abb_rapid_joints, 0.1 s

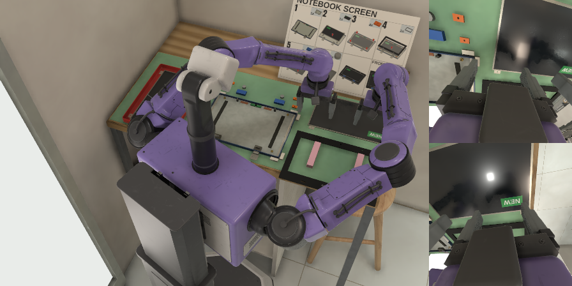R joints 115 29 59 68 -29 -98 43, 609 -197 62, -3 7 -100, 31 -95 -7, 85. L joints 134 -13 29 69 10 -74 73, 553 -24 60, 2 -6 -100, 31 -95 7, 94. Torso joints 637. Base. Camera -424 -513 1228, 44 44 -78, 65 -75 -6
T_ROB_R: MoveAbsJ [114.8,28.7,59.1,68.0,-28.8,-98.1,43.0], vmax, fine, tool0;
T_ROB_R: g_MoveTo 85.0;
T_ROB_L: MoveAbsJ [134.4,-13.3,29.0,68.9,10.4,-74.1,72.6], vmax, fine, tool0;
T_ROB_L: g_MoveTo 94.0;
Set_torso [637.2];
Set_base [0.0,0.0,0.0];

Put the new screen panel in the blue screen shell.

T_ROB_R: MoveAbsJ [109.4,22.0,59.9,52.3,-26.4,-101.4,37.2], vmax, fine, tool0;
T_ROB_R: g_MoveTo 94.0;
T_ROB_L: MoveAbsJ [125.0,-15.6,28.0,53.8,10.7,-81.3,73.9], vmax, fine, tool0;
